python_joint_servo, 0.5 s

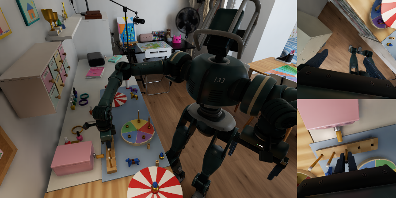R joints 93 35 -105 73 -84 78 -113, 560 -233 81, -1 0 -100, -50 -87 1, 11. L joints -16 120 30 122 -60 84 -137, 344 303 268, 0 0 -100, 0 -100 0, 110. Torso joints 418. Base. Camera 795 296 744, -57 -58 -58, -71 70 -1
right.servo_j([1.615, 0.616, -1.828, 1.273, -1.464, 1.368, -1.981])
right.gripper.move(0.011)
left.servo_j([-0.281, 2.090, 0.531, 2.128, -1.042, 1.474, -2.399])
left.gripper.move(0.110)
torso.move(0.418)
base.move(0.000, 0.000, 0.000)

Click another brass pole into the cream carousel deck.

right.servo_j([1.636, 0.621, -1.820, 1.281, -1.455, 1.392, -1.979])
right.gripper.move(0.000)
